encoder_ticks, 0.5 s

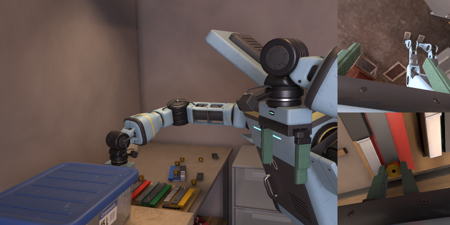R joints 114 42 -107 75 -84 77 157, 585 -324 60, 0 0 -100, -82 58 0, 23. L joints 169 73 -108 119 -56 115 -129, 311 368 365, 0 1 -100, 0 -100 -1, 110. Torso joints 453. Base. Camera 653 941 589, -20 -96 -17, -98 21 -3
3345,2528,835,2898,1092,2921,3833,23,3972,2881,820,3404,1413,3356,580,110,453,0,0,2048

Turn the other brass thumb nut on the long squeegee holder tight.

3344,2529,835,2899,1091,2921,3834,34,3972,2881,820,3404,1413,3356,580,110,453,0,0,2048
